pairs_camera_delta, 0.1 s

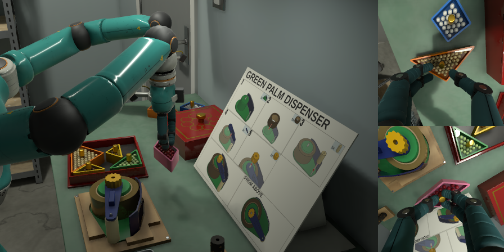R -54 35 1022, 3 88 48, 8 -48 88, 3, tips 0 -12 145, 12 9 147, -12 8 146. L -90 -116 1483, 0 87 49, 14 49 -86, 30, tips 0 24 146, 12 -23 147, -12 -23 147. Base. Camera 603, -1 -91 -42

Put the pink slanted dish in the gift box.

R: position x=-30 y=-27 z=+37 rotation rx=+0.5 ry=+3.5 rz=+1.9 grip=-3 thumb thumb_x=+0 thumb_y=+5 thumb_z=-2 index index_x=+0 index_y=-5 index_z=-2 middle middle_x=+0 middle_y=-3 middle_z=-1 | L: position x=+0 y=+0 z=+0 rotation rx=-0.1 ry=+0.1 rz=-0.1 grip=+1 thumb thumb_x=+0 thumb_y=+0 thumb_z=+0 index index_x=+0 index_y=+0 index_z=+0 middle middle_x=+0 middle_y=+0 middle_z=+0 | base forward=+0 left=+0 turn_left=+0.0
